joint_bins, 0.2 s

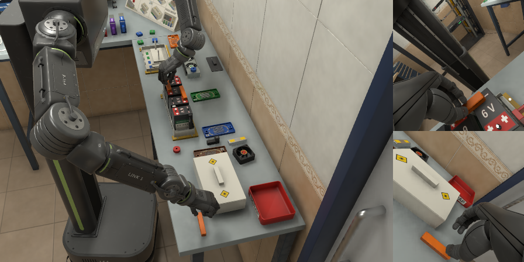R joints 76 77 -120 90 73 -10 15, 463 -444 976, 0 0 -100, 98 21 0, 27, tips 12 20 105, 20 59 106, 6 59 105, -8 34 55, -18 33 50. L joints 85 36 -118 108 116 -66 -106, 321 114 1032, 0 0 -100, 96 27 0, 3, tips 13 -31 104, 20 -47 105, 5 -47 105, -8 -34 55, -18 -33 50. Torso joints 929. Base. Camera 452 -1049 1886, -1 72 -69, 100 2 1

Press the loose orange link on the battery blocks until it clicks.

128 127 128 127 129 128 127 83 128 128 128 128 128 128 128 128 128 128 128 128 128 128 128 124 126 127 123 126 129 125 0 128 128 129 129 127 128 128 128 128 128 127 128 128 127 128 128 128 128 128
